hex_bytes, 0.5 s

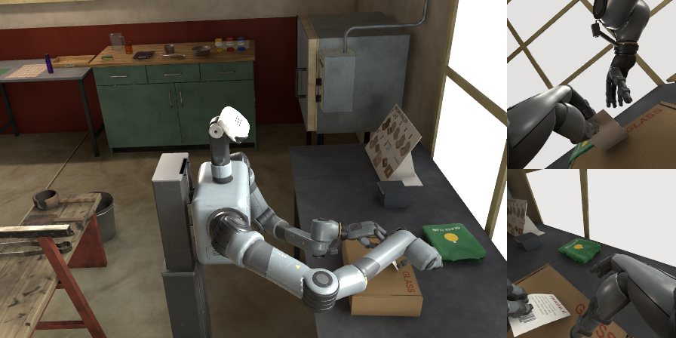R 501 1054 1225, -24 81 54, 94 6 32, 96, tips 17 -13 122, 29 104 124, 6 107 125, -18 107 121. L 407 1041 1295, 71 70 -4, -70 71 4, 0, tips 17 -40 123, 24 -52 124, 6 -53 124, -13 -47 120. Base. Camera 1210, -2 48 87, 100 4 0

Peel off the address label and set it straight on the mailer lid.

8008008008008008000008008008008008008008008008008008008007FB8DD801800800800FFF800800800800800800800800800800800800800800800
